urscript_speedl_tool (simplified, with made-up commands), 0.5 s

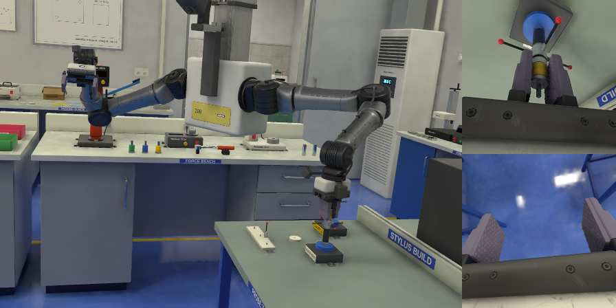R -527 181 1771, 13 57 -81, -98 -4 -18, 94. L 320 447 1375, -1 100 0, 88 0 47, 18. Base. Camera 1384, 2 21 98, 100 -8 0

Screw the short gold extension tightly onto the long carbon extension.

right: speedl(in_tool([0.000, 0.000, 0.000, 0.00, 0.00, 0.00]), a=5)
right: rq_move(0)
left: speedl(in_tool([0.001, 0.001, 0.000, 0.00, 0.01, 1.17]), a=5)
left: rq_move(232)
set_base([0.000, 0.000, 0.000])
